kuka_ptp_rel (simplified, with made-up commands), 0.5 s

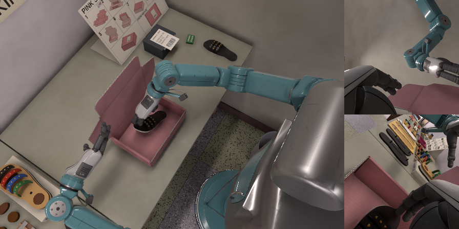R joints 61 12 -44 84 58 -79 -34, 556 -8 928, 16 -2 -99, 20 98 2, 53, tips 16 9 124, 21 77 126, 4 77 126. L joints 53 23 -6 66 112 -83 -111, 609 171 1054, 55 -73 -41, 41 66 -63, 96, tips 15 12 122, 21 -106 124, 4 -106 125. Torso joints 286. Base. Camera 266 246 1818, 22 -32 -92, -85 -53 -1

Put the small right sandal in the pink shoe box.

R: PTP_REL {A1 -9.90, A2 16.11, A3 8.78, A4 17.27, A5 -2.58, A6 -0.97, A7 14.80}
R: GRIP(78.6)
R: SET_thumb({thumb_x -0.1, thumb_y -1.9, thumb_z 0.1})
R: SET_index({index_x 0.1, index_y 6.5, index_z 0.3})
R: SET_middle({middle_x 0.0, middle_y 8.6, middle_z -0.9})
L: PTP_REL {A1 0.01, A2 0.01, A3 0.02, A4 -0.05, A5 0.03, A6 -0.04, A7 -0.03}
